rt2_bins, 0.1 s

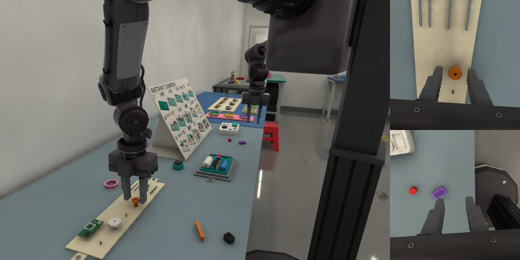R 289 -240 111, 0 0 -100, -94 -34 0, 30. L 317 399 34, 0 0 -100, -94 -34 0, 36. Base. Camera -124 741 391, 57 -76 -31, -80 -61 3

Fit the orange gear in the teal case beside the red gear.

0 128 128 128 128 128 128 185 128 128 128 128 128 128 173 128 128 128
